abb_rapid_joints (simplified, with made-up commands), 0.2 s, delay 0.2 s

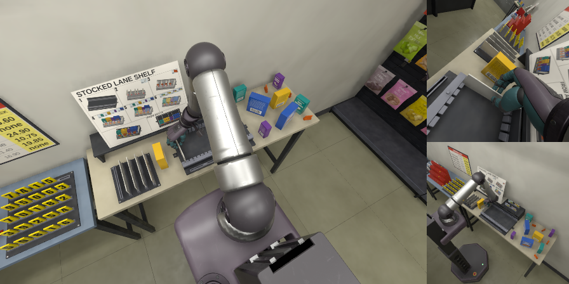R joints 10 68 1 88 58 46 -148, 520 41 54, 3 2 -100, 3 100 2, 12, tips 15 34 124, 24 61 125, 6 61 125, -9 40 66, -22 39 59. Torso joints 911. Base. Camera 4 121 901, 45 -24 -86, -47 -88 0
MoveAbsJ [10.3,67.8,1.0,87.9,57.7,45.6,-147.9], v10, fine, tool0;
g_MoveTo 12.2;
Set_thumb [14.9,33.7,123.8];
Set_index [23.8,60.6,125.1];
Set_middle [5.9,61.1,125.0];
Set_ring [-9.5,40.1,65.8];
Set_little [-21.6,38.7,59.1];
Set_torso [910.9];
Set_base [0.0,0.0,0.0];

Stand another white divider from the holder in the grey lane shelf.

MoveAbsJ [6.6,58.4,1.1,93.6,56.9,46.1,-141.9], v200, fine, tool0;
g_MoveTo 13.1;
Set_thumb [14.8,33.5,123.9];
Set_index [23.8,60.7,125.0];
Set_middle [5.8,61.1,125.0];
Set_ring [-9.5,40.2,65.6];
Set_little [-21.4,38.7,59.1];
